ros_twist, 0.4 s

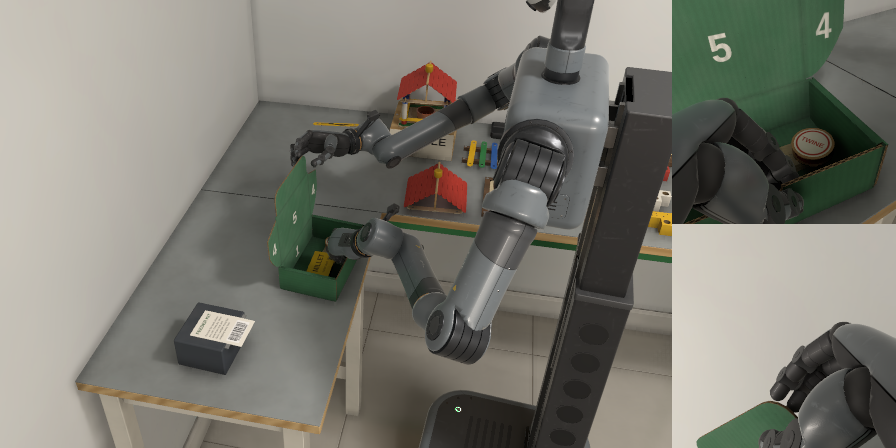R 580 -97 245, 9 99 -8, 98 -7 19, 25, tips 17 26 123, 25 68 124, 6 68 124, -15 69 121. L 446 -16 56, -3 -50 -87, -99 10 -2, 0, tips 17 -38 123, 24 -53 124, 6 -52 125, -13 -51 121. Base. Camera 81 1265 1152, 24 -76 -61, -96 -30 -1

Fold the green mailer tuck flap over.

right_twist: {linear: {x: 0.001, y: 0.018, z: 0.000}, angular: {x: 0.00, y: 0.00, z: 0.00}}
right_gripper: {position: 0.013}
right_thumb: {thumb_x: 0.000, thumb_y: 0.014, thumb_z: 0.000}
right_index: {index_x: -0.001, index_y: -0.015, index_z: 0.001}
right_middle: {middle_x: 0.000, middle_y: -0.018, middle_z: 0.000}
right_ring: {ring_x: 0.001, ring_y: -0.017, ring_z: 0.000}
left_twist: {linear: {x: 0.000, y: 0.000, z: 0.000}, angular: {x: 0.00, y: 0.00, z: 0.00}}
left_gripper: {position: 0.000}
left_thumb: {thumb_x: 0.000, thumb_y: 0.003, thumb_z: 0.003}
left_index: {index_x: 0.000, index_y: 0.000, index_z: 0.000}
left_middle: {middle_x: 0.000, middle_y: 0.000, middle_z: 0.000}
left_ring: {ring_x: 0.000, ring_y: 0.000, ring_z: 0.000}
cmd_vel: {linear: {x: 0.000, y: 0.000}, angular: {z: 0.000}}
